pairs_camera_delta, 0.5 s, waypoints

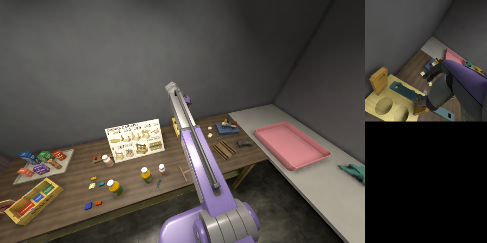R 17 -126 1005, -6 65 75, 95 -19 23, 43, tips 15 18 122, 23 77 123, 7 76 123, -8 32 78, -18 32 70. Base. Camera 897, 0 -74 -67

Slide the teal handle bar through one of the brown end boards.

position x=-10 y=+38 z=+65 rotation rx=+4.3 ry=+0.4 rz=+0.1 grip=-1 thumb thumb_x=+0 thumb_y=+1 thumb_z=+0 index index_x=+0 index_y=-1 index_z=+0 middle middle_x=+0 middle_y=+0 middle_z=+0 ring ring_x=+0 ring_y=+0 ring_z=-1 little little_x=+0 little_y=+0 little_z=+1 | base forward=+0 left=+0 turn_left=+0.0
